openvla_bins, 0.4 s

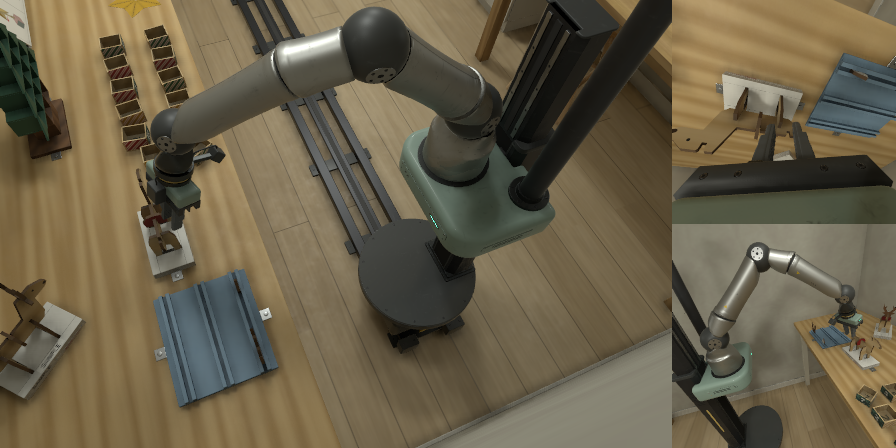R -328 -11 975, -27 64 72, 68 66 -34, 24. Base. Camera 1816, 3 -48 -87

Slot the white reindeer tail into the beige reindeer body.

164 158 124 129 102 79 55 128 128 128
